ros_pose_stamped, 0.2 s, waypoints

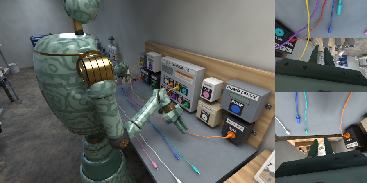R 399 -345 124, 28 -64 -71, 91 41 0, 20. L 389 416 142, 26 66 -70, -92 38 2, 20. Base. Camera -37 -734 655, 38 79 -48, 89 -46 -6
right_pose: {position: {x: 0.3987, y: -0.3452, z: 0.1236}, orientation: {x: 0.503, y: 0.777, z: -0.208, w: 0.316}}
right_gripper: {position: 0.0205}
left_pose: {position: {x: 0.3888, y: 0.4163, z: 0.1419}, orientation: {x: -0.509, y: 0.770, z: 0.221, w: 0.315}}
left_gripper: {position: 0.0201}
base: {forward: 0.0000, left: 0.0000, turn_left: 0.000}

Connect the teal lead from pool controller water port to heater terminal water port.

right_pose: {position: {x: 0.3821, y: -0.3949, z: 0.1001}, orientation: {x: 0.565, y: 0.733, z: -0.235, w: 0.297}}
left_pose: {position: {x: 0.3719, y: 0.4010, z: 0.1114}, orientation: {x: -0.568, y: 0.727, z: 0.248, w: 0.295}}
base: {forward: -0.0001, left: 0.0000, turn_left: 0.000}
